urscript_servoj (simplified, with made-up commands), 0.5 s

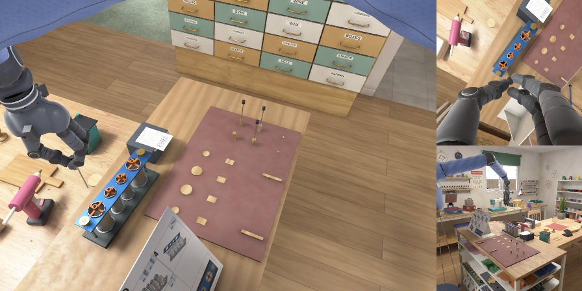R joints 108 -3 -120 67 -73 28 -72, 879 123 360, -3 -8 -100, -64 -76 8, 0, tips 0 -12 176, 15 14 179, -15 7 176. Torso joints 944. Base. Camera 366 212 909, 41 -49 -77, -75 -66 2
servoj([1.8806, -0.0569, -2.0924, 1.1619, -1.2823, 0.4908, -1.2534])
rq_move(255)
set_thumb([0.000, -0.012, 0.176])
set_index([0.015, 0.014, 0.179])
set_middle([-0.015, 0.007, 0.176])
set_torso([0.944])
set_base([0.000, 0.000, 0.0000])

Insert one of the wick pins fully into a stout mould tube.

servoj([1.8406, -0.0801, -2.1007, 1.1360, -1.2544, 0.4629, -1.2514])
rq_move(254)
set_thumb([0.000, -0.007, 0.174])
set_index([0.015, 0.006, 0.177])
set_base([0.000, 0.000, 0.0004])
